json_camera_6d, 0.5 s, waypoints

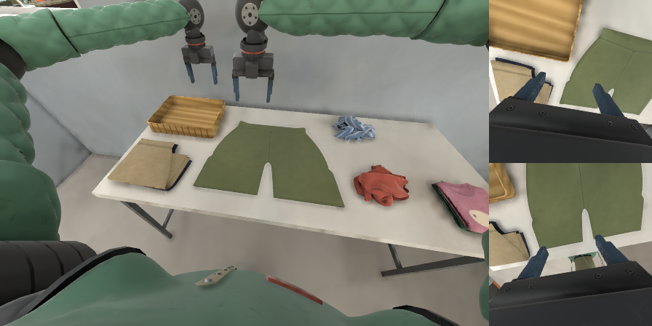R 27 -216 535, 3 64 77, 99 9 -11, 91. L -172 -352 693, 2 64 77, 98 12 -13, 91. Base. Head 10 50. Camera 1420, 0 -64 -77
{"right": {"position": [0.027, -0.216, 0.535], "rotation": [0.139, -0.766, 0.628, 0.990, 0.090, -0.109], "gripper": 0.091}, "left": {"position": [-0.172, -0.352, 0.693], "rotation": [0.174, -0.760, 0.626, 0.984, 0.121, -0.127], "gripper": 0.091}, "base": [0.000, 0.000, 0.000], "head": [0.174, 0.872]}

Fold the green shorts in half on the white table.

{"right": {"position": [-0.066, -0.135, 0.570], "rotation": [0.117, -0.766, 0.632, 0.992, 0.068, -0.102], "gripper": 0.082}, "left": {"position": [-0.115, -0.341, 0.765], "rotation": [0.175, -0.758, 0.629, 0.984, 0.113, -0.138], "gripper": 0.082}, "base": [0.000, 0.000, 0.000], "head": [0.174, 0.872]}
